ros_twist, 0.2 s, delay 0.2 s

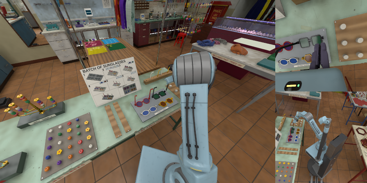R 636 103 135, 35 32 -88, 69 -73 0, 3. Base. Head 15 46. Camera 18 205 613, 67 18 -72, 26 -97 0

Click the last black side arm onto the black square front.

twist: {linear: {x: 0.015, y: 0.019, z: -0.028}, angular: {x: 0.00, y: 0.00, z: 0.00}}
gripper: {position: 0.000}
cmd_vel: {linear: {x: 0.000, y: 0.000}, angular: {z: 0.00}}
head: {pan: 0.00, tilt: 0.00}
